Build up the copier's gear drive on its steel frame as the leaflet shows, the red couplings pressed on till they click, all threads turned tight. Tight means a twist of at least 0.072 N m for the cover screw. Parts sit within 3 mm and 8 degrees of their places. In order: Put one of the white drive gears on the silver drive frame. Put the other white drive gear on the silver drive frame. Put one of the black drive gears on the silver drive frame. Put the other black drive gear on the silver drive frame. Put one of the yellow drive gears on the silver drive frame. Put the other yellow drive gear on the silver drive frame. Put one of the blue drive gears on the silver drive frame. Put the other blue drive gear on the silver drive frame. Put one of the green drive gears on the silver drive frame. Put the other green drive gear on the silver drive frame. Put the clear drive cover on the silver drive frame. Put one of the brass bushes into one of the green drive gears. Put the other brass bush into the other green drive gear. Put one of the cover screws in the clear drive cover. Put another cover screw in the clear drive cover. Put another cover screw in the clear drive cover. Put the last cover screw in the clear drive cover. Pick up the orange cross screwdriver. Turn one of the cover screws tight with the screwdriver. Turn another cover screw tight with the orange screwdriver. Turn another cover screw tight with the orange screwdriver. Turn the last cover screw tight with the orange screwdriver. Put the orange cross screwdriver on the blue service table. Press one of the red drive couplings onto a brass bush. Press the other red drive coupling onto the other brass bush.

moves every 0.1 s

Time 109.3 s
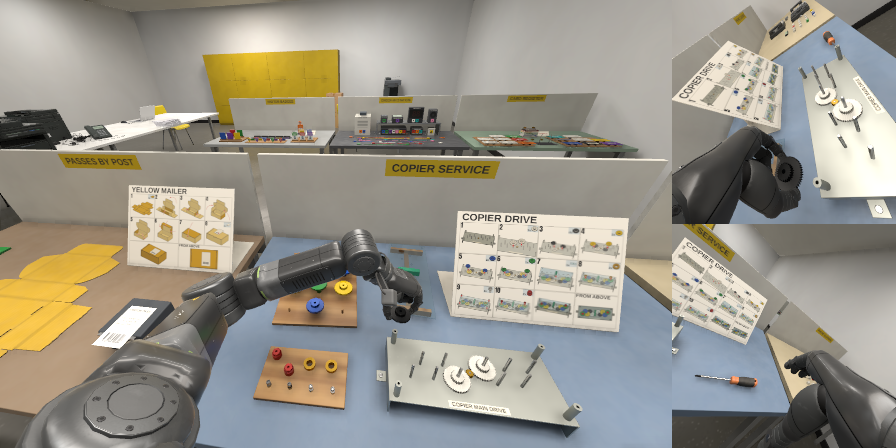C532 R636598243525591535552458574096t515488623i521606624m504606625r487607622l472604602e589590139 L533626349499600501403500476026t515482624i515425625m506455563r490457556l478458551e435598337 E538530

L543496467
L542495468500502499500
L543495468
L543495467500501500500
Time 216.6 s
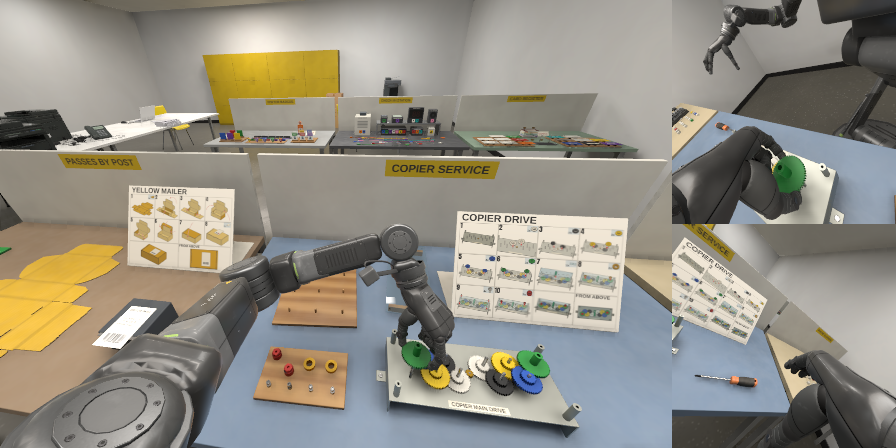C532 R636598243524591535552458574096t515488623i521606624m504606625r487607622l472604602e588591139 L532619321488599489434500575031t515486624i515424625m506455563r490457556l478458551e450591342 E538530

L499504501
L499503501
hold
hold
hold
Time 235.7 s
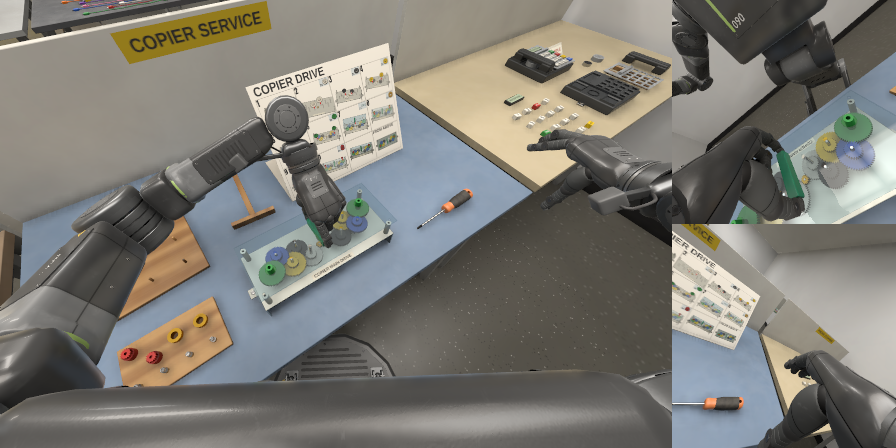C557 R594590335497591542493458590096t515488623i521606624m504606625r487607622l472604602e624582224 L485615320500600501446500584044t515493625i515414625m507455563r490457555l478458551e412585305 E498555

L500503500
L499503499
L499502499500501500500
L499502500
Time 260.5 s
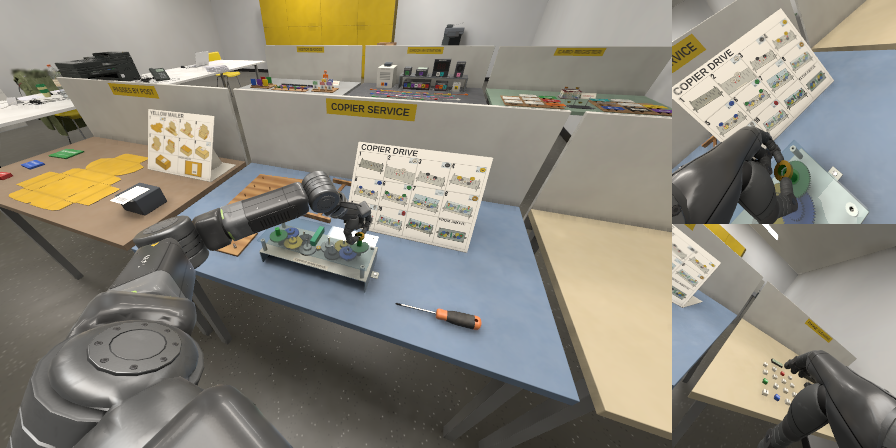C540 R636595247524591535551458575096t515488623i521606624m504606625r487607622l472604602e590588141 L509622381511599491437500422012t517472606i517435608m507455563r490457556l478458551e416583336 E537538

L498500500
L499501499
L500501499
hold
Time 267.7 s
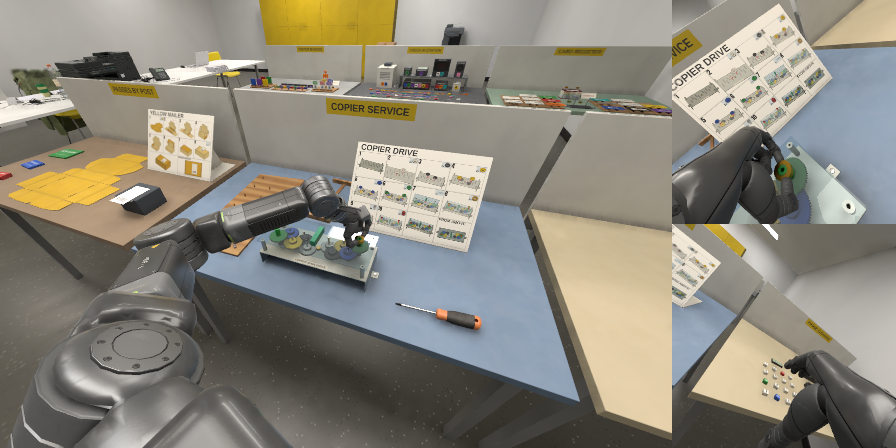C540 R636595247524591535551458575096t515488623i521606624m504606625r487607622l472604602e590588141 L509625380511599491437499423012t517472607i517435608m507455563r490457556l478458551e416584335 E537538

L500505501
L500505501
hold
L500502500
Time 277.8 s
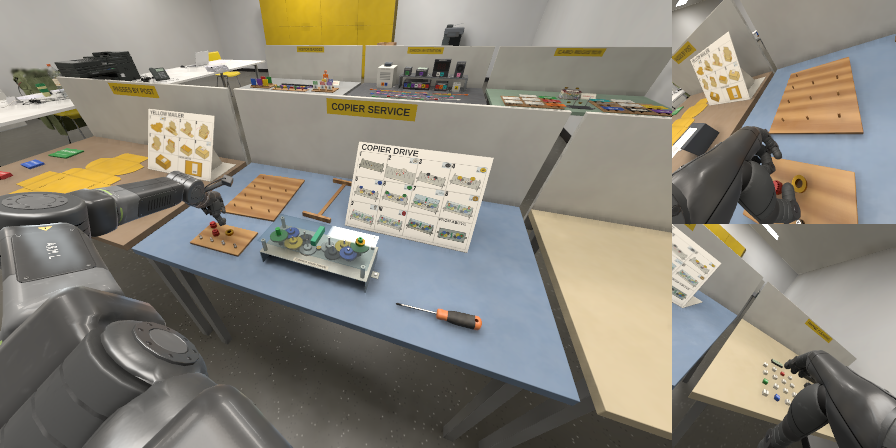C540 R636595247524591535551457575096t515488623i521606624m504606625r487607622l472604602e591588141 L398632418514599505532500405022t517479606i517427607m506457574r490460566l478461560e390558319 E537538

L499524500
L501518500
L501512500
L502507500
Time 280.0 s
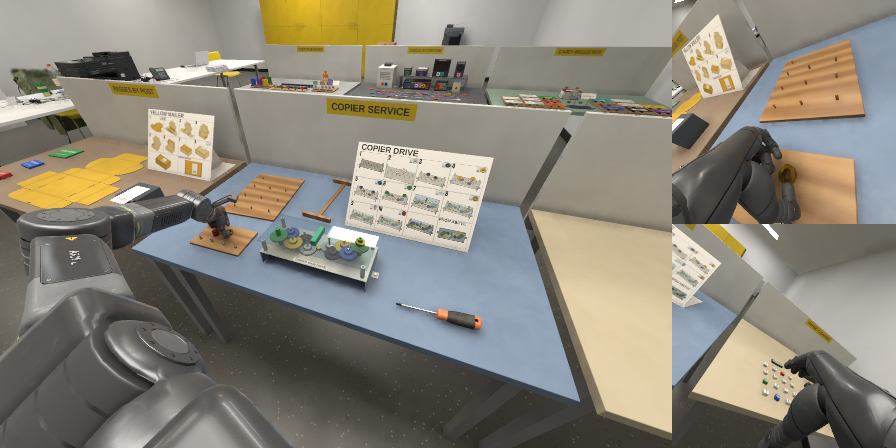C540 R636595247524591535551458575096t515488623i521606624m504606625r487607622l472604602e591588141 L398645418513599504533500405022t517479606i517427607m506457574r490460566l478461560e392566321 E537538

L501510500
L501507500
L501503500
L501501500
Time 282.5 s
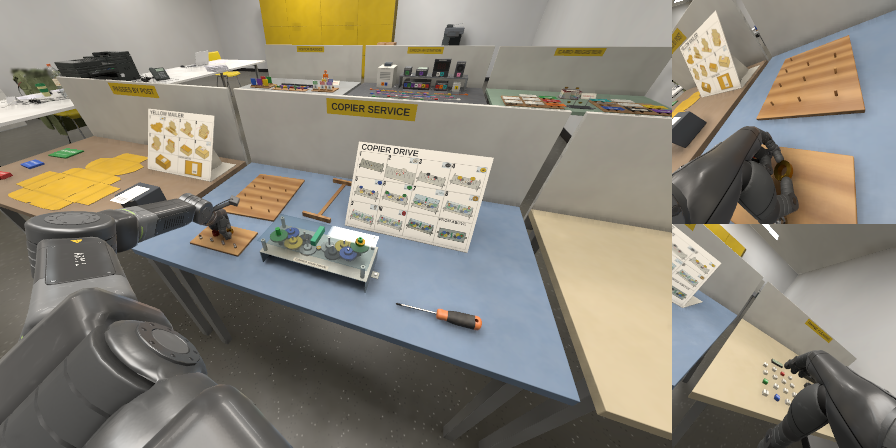C540 R636595247524591535551458575096t515488623i521606624m504606625r487607622l472604602e591588141 L398647418513599504533500405011t517472606i517435608m506457564r490460557l479460552e392567321 E537538

L511477487500501500500m500499498r500499499l500499499
L520475476500502500500
L527477466500503500500e488457485
L531480460500503500500m500499500r500498499l500499500e490459483
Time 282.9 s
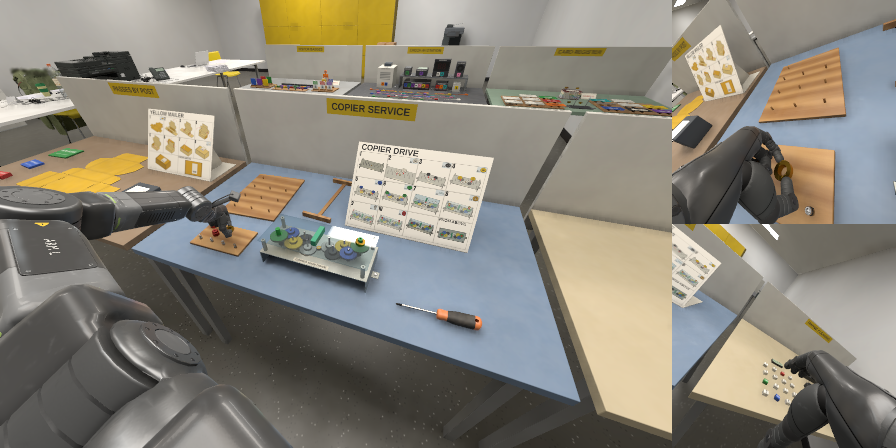C540 R636595247524591535551458575096t515488623i521606624m504606625r487607622l472604602e591588141 L404638409513599504530500405012t517472606i517435608m506456563r490459557l478459551e388553317 E537538

L533481458500503500500e493461483
L536482463499503500500e496469486
L540481472499504500500e497480489
L545480483499504500500e498494495
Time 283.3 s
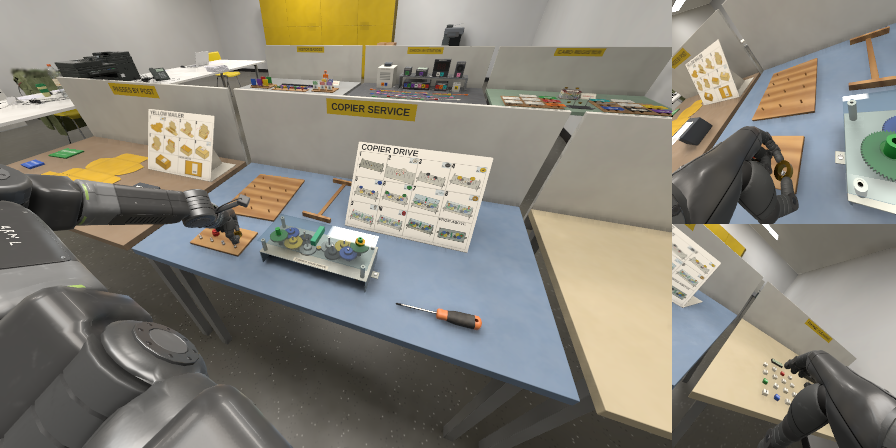C540 R636595247524591535551458575096t515488623i521606624m504606625r487607622l472604602e591588141 L418630394513599504526500403012t517472606i517435608m506455563r490457556l478458551e386540311 E537538

L548480494499504500500
L551480501500503499500
L553481504500503499500
L547484504500503500500
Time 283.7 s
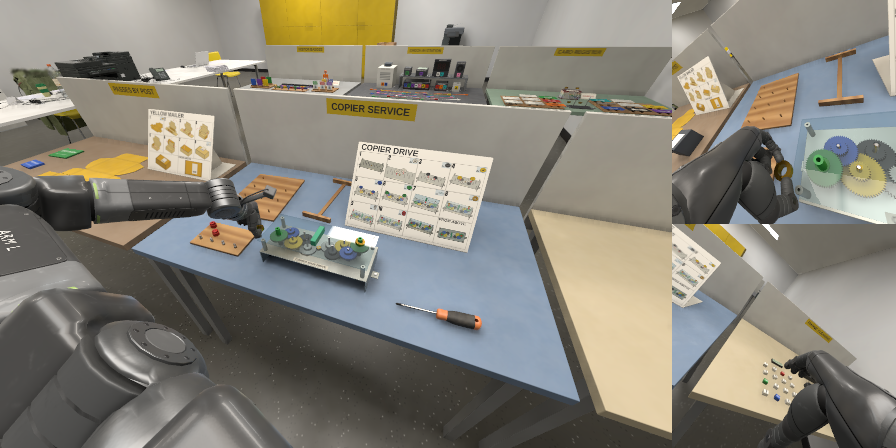C540 R636595247524591535551458575096t515488623i521606624m504606625r487607622l472604602e591588141 L438622393514599503522500402012t517472606i517435608m506455563r490457556l478458551e386546314 E537538

L537489503499503500500
L523495502
L511501501
L503504501
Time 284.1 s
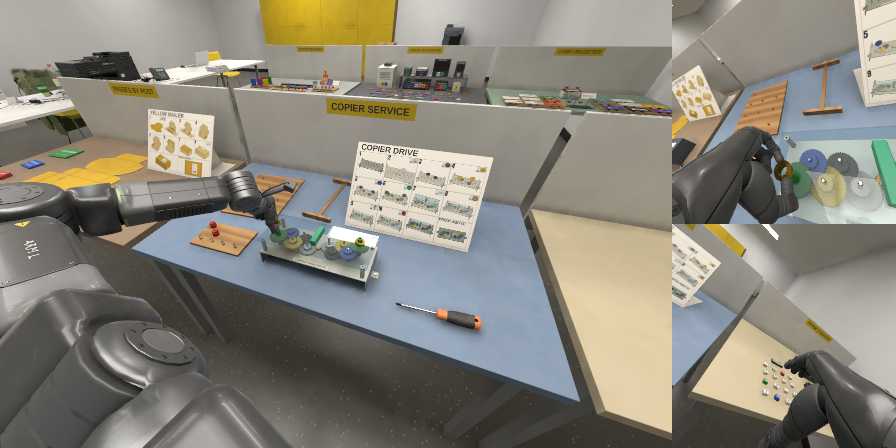C540 R636595247524591535551458575096t515488623i521606624m504606625r487607622l472604602e591588141 L449620393514599502519500402012t517472606i517435608m506455563r490457556l478458551e388553318 E537538

hold
hold
L501500500
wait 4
L500500501
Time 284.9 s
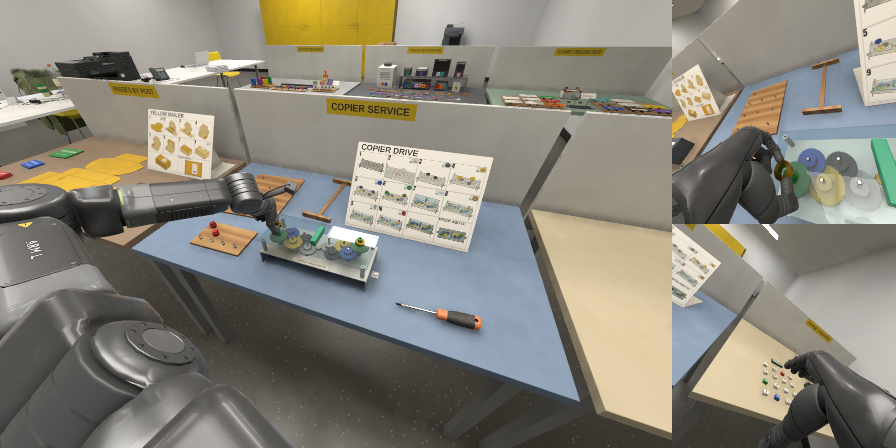C540 R636595247524591535551458575096t515488623i521606624m504606625r487607622l472604602e591588141 L449621393514599502519500402012t517472606i517435608m506455563r490457556l478458551e388554318 E537538

hold
L500500501
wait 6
L501500500
L501501499
L501502499501501500500
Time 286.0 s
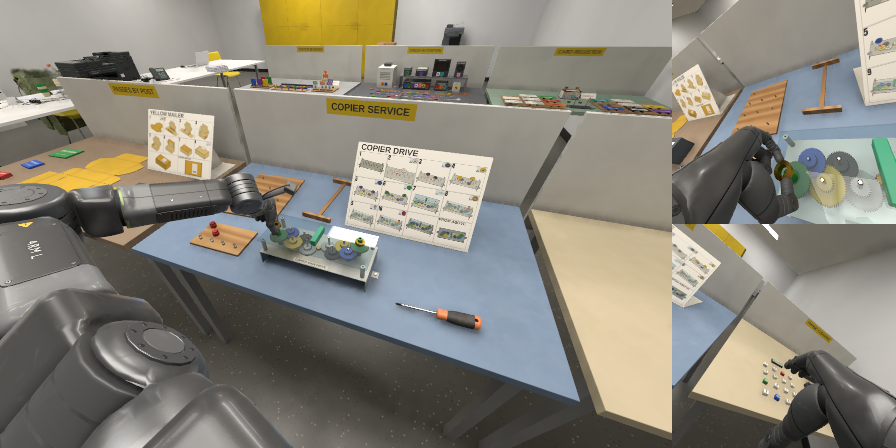C540 R636595247524591535551458575096t515488623i521606624m504606625r487607622l472604602e591588141 L448621393514599502519500402012t517472606i517435608m506455563r490457556l478458551e388554318 E537538

L501503500
L501504500
L501505500
L501506501
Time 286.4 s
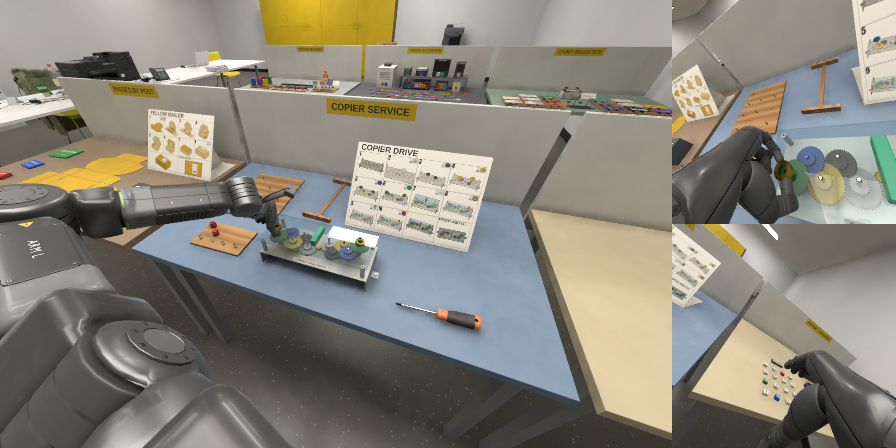C540 R636595247524591535551458575096t515488623i521606624m504606625r487607622l472604602e591588141 L449623393514599503518501402012t517472606i517435608m506455563r490457556l478458551e388554318 E537538

L501506501
L500506501
L500505500
L501505500
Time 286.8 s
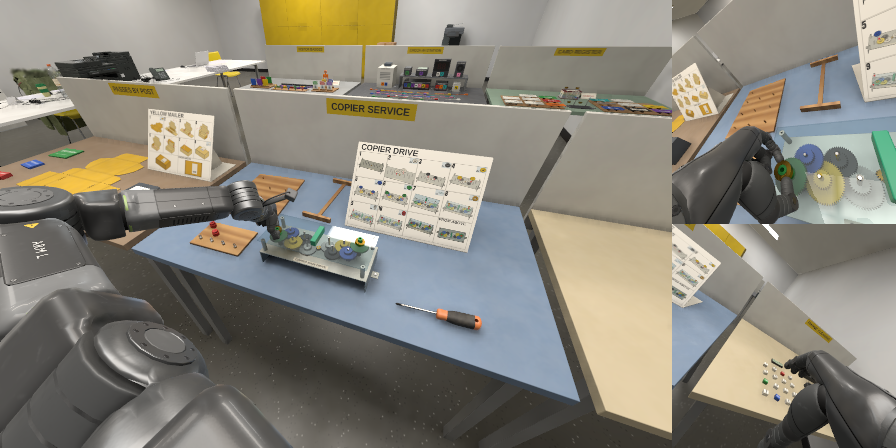C540 R636595247524591535551458575096t515488623i521606624m504606625r487607622l472604602e591588141 L448626393514599503518500402012t517472606i517435608m506455563r490457556l478458551e389555318 E537538

L501504500
L501503501
hold
hold
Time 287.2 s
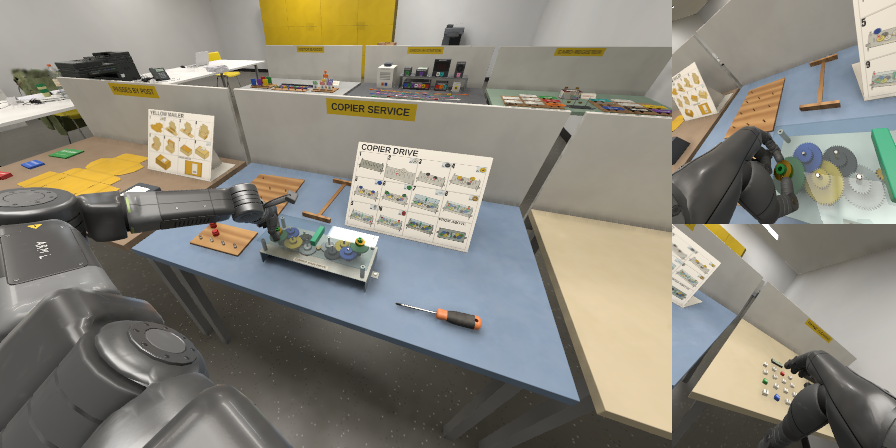C540 R636595247524591535551458575096t515488623i521606624m504606625r487607622l472604602e591588141 L449627393514599503518501402012t517472606i517435608m506455563r490457556l478458551e389556319 E537538

hold
L501502500500492500500
L501503500500484500500
L501503500499480500500
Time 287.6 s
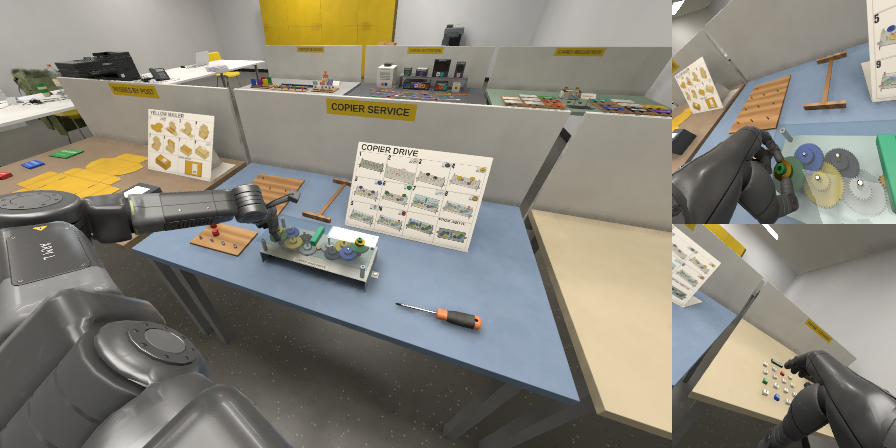C540 R636595247524591535551458575096t515488623i521606624m504606625r487607622l472604602e591588141 L449627393514599505528501404011t517472606i518435607m506455563r490457556l478458551e390558320 E537538

L500502500499483500500
L500503500500495501500
L500503501500509501500
L499503501500517500500
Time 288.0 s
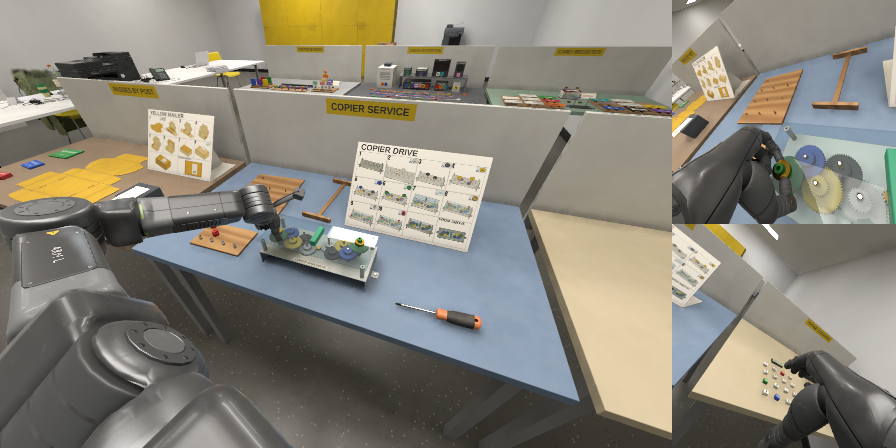C540 R636595247524591535551458575096t515488623i521606624m504606625r487607622l472604602e590588141 L449627393513599506536501407011t516471606i518435607m506455563r490457556l478458551e390560321 E537538

L499503501500520500500
L499503501500520500500
L500503501499519500500
L500503501499512500500
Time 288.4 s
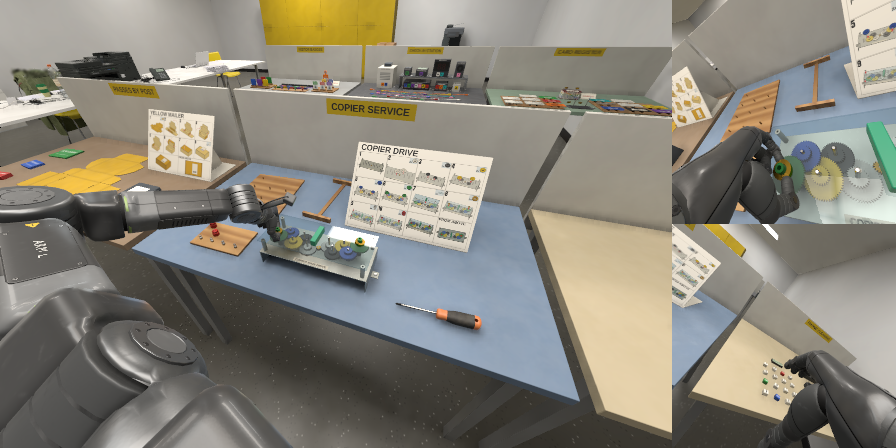C540 R636595247524591535551457575096t515488623i521606624m504606625r487607622l472604602e591588141 L449628393514599502509500400011t519471606i518436607m506455563r490457556l478458551e388554318 E537538

L501502501
hold
L501502501500501500500
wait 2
L500501500t499498499i501504499
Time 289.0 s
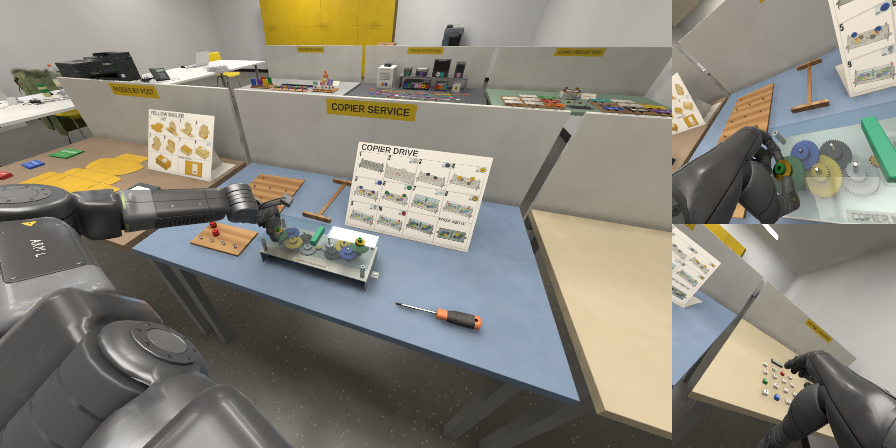C540 R636595247524591535551457575096t515488623i521606624m504606625r487607622l472604602e591588142 L449628393514599501505500400011t519471606i518436607m506455563r490457556l478458551e388554318 E537538

L501499500t499500500i500501500
L501494501t500501500i500499500
L501490501t499502500i500499500
L501490501t499503500i500498499
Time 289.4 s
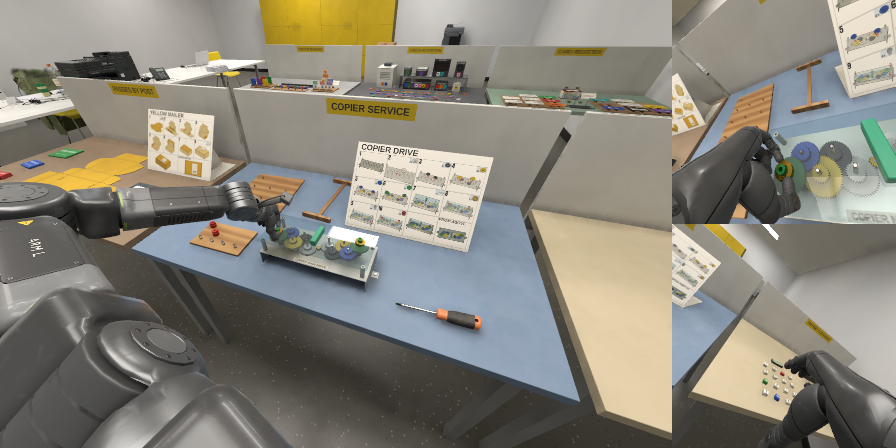C540 R636595247524591535551458575096t515488623i521606624m504606625r487607622l472604602e591588141 L449626393514599501505500400013t519473606i517434607m506455563r490457556l478458551e388553317 E537538

Lt499504500i499497500m500500501r500500501l500500501
Lt499503500i500496500m500501505r500500503l501502503
Lt499496500i500502501m500502511r500503510l501503508
Li500504500
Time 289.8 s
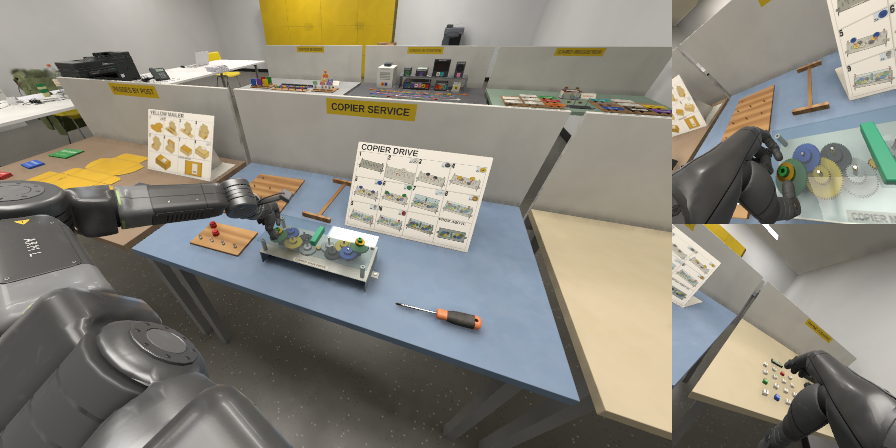C540 R636595247524591535551458575096t515488623i521606624m504606625r487607622l472604602e591588141 L449625393514599501505500400016t518475606i517431607m506456569r490459560l479461555e388552317 E537538

Li500505500
Lt500497500i501504500
hold
Lt500498500i500502500
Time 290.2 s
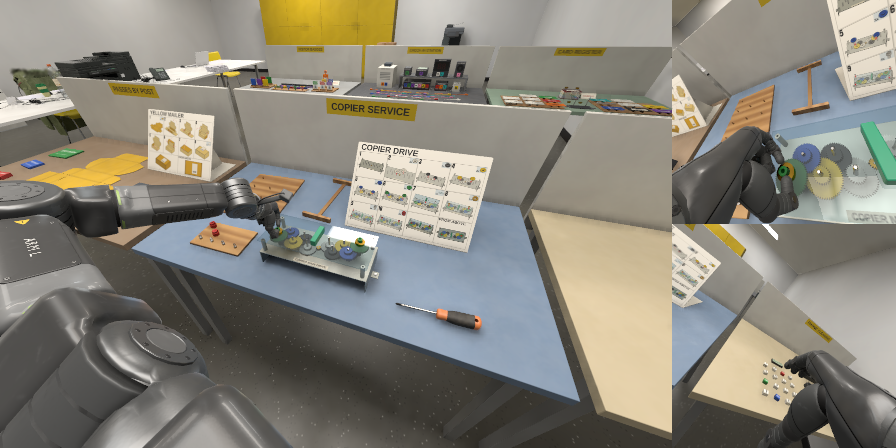C540 R636595247524591535551458575096t515488623i521606624m504606625r487607622l472604602e591588141 L449625393514599501505500400007t518470607i518437608m506457574r490460566l479461559e388552317 E537538

Lt500502500
Lt500499499i500503499m500500499r500499499l500499499
Lt500501500i500501500m500500501r500499500l500499500
L501501500t500497499i500503499m500499500r500500499
L501502500t500499500i500499500m500500501r500500501l500500501
hold
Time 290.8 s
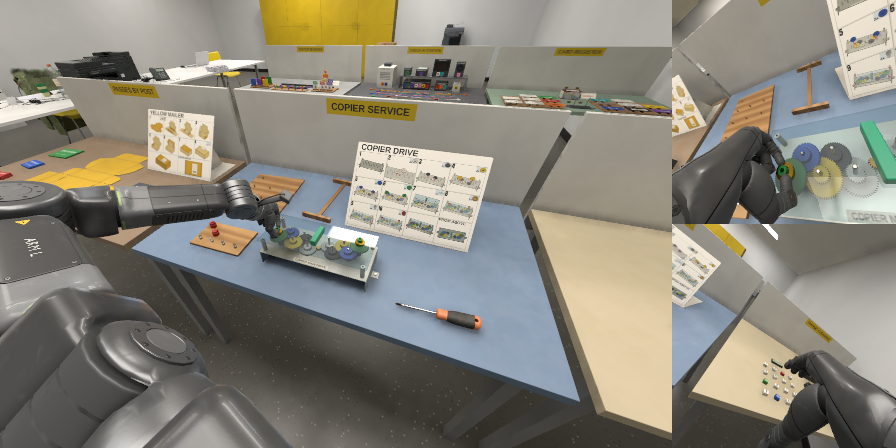C540 R636595247524591535551458575096t515488623i521606624m504606625r487607622l472604602e591588141 L449625393514599501505500400005t518468606i518439607m507457574r490460566l478461559e388552317 E537538

Li500498501
Lt500500501
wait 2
L501502501
L500505501
L500508501t499501501
L500510501
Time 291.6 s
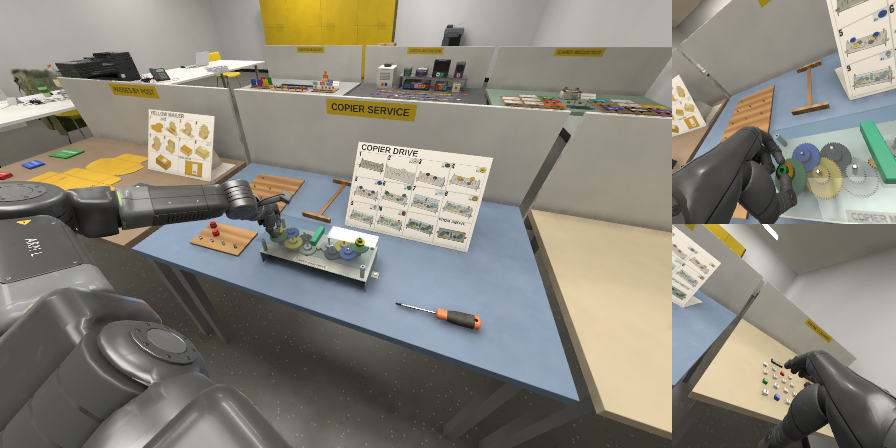C540 R636595247524590535551457575096t515488623i521606624m504606625r487607622l472604602e591588142 L449625394514599501505501400005t518468605i518438607m507457574r490460566l478461560e388553318 E537538

L500513501i499500500
L500516501i499500501
L500517501t499501503
L499518500i499498503
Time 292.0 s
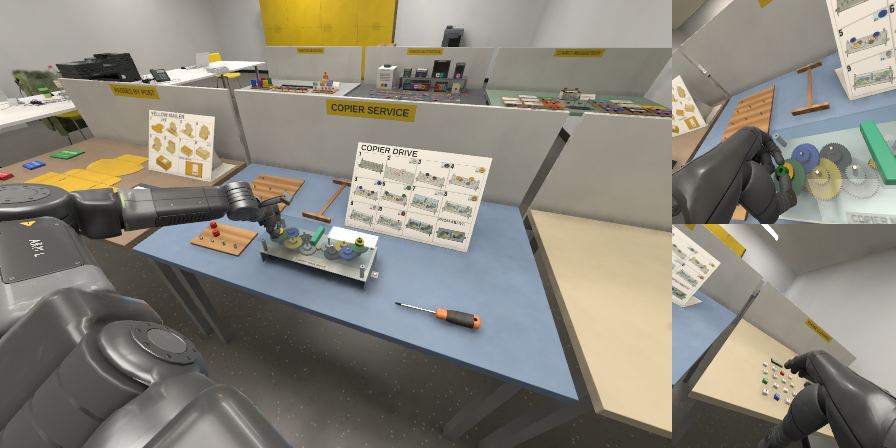C539 R636595248524590535551457575096t515488623i521606624m504606625r487607622l472604602e591587143 L449626395514599502505502400004t518467605i518439606m507457574r490460566l478461560e388554319 E537538

L499519500
L499520500498500501500t499502504
L499521500i499497504
hold
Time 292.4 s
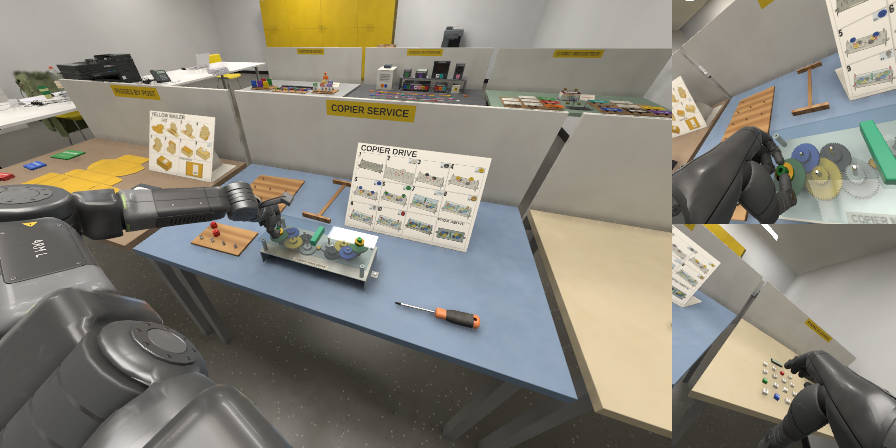C539 R636595248524590535551457575096t515488623i521606624m504606625r487607622l472604602e591587143 L449626395514599503505502400004t518467605i518439606m507457574r490460566l478461560e388554320 E537538

L499522500t499503505i499497505
hold
Li498496506
Lt499503506
Lt499504506i498495506
L499521500t499507506i498491506
L499517500t498509506i497488506
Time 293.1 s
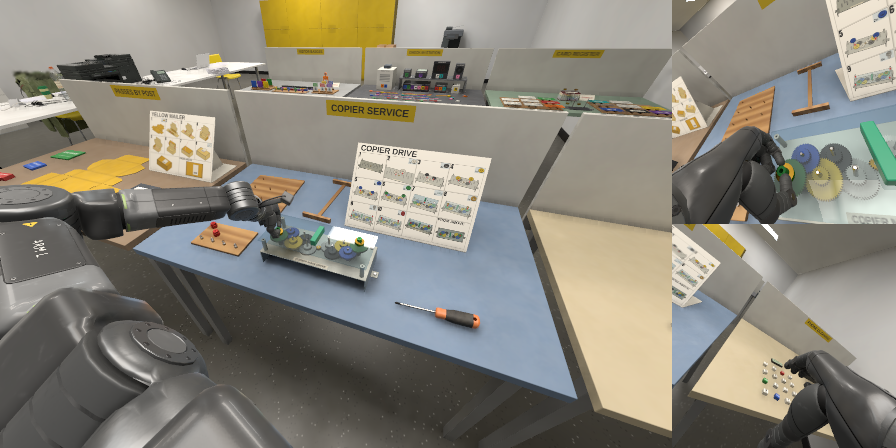C539 R636595248524590535551457575096t515488623i521606624m504606625r487607622l472604602e591587144 L449626396514599503505502400005t518468605i518440606m507457574r490460566l478461560e388554320 E537538

L499510499t498510506i497487506
L499503499t499511506i497486506
L499495500t499511505i499495500
L500490499t499510504i501504496
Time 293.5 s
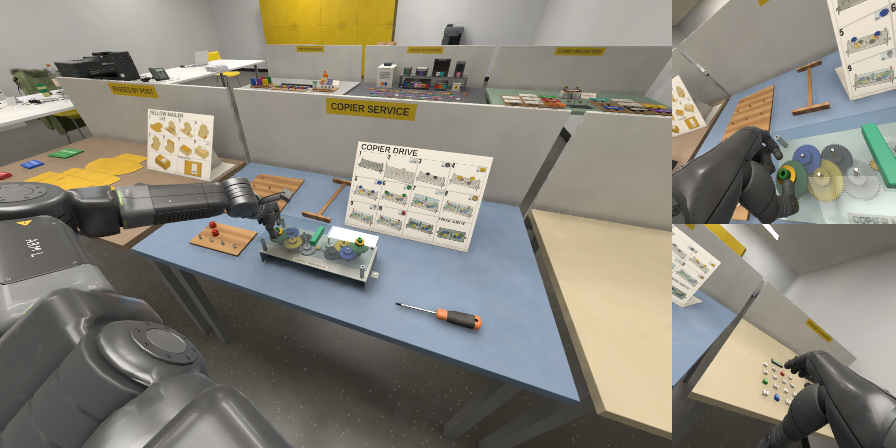C540 R636595247524591535551458575096t515488623i521606624m504606625r487607622l472604602e591587141 L449624393514599500505500400019t517477610i516428611m506457574r490460566l478461560e388553317 E537538

L500487499i501506496
L501490499t500497498i501504498
Lt501494496
L501499501t501494496
